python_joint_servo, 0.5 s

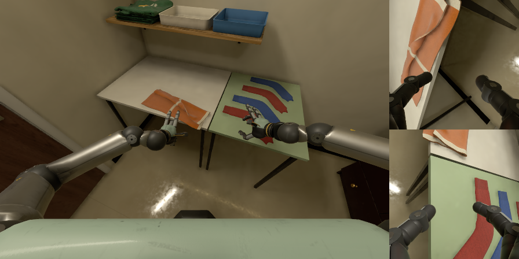R joints 67 77 -93 120 -17 -19 122, 566 -252 895, 66 39 -64, 75 -29 59, 50, tips 0 -35 145, 23 102 130, 0 33 146, -23 102 129. L joints 37 43 -60 120 -39 -63 106, 560 105 854, 69 -16 -70, -71 0 -70, 59, tips 0 39 145, 23 -103 129, 0 -38 147, -23 -102 130. Torso joints 721. Base. Head 0 53. Camera 128 -1 1440, 61 0 -80, 0 -100 0
right.servo_j([1.165, 1.337, -1.621, 2.101, -0.302, -0.323, 2.134])
right.gripper.move(0.050)
right.move_thumb(0.000, -0.035, 0.145)
right.move_index(0.023, 0.102, 0.130)
right.move_middle(0.000, 0.033, 0.146)
right.move_ring(-0.023, 0.102, 0.129)
left.servo_j([0.643, 0.757, -1.043, 2.091, -0.677, -1.105, 1.845])
left.gripper.move(0.059)
left.move_thumb(0.000, 0.039, 0.145)
left.move_index(0.023, -0.103, 0.129)
left.move_middle(0.000, -0.038, 0.147)
left.move_ring(-0.023, -0.102, 0.130)
torso.move(0.721)
base.move(0.000, 0.000, 0.000)
head.move(0.000, 0.918)

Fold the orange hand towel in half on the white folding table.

right.servo_j([1.120, 1.265, -1.590, 2.005, -0.194, -0.306, 2.316])
right.gripper.move(0.049)
right.move_index(0.023, 0.102, 0.129)
right.move_ring(-0.023, 0.103, 0.130)
left.servo_j([0.727, 0.672, -1.241, 1.971, -0.374, -1.111, 1.661])
left.move_ring(-0.023, -0.103, 0.129)
head.move(-0.003, 0.918)
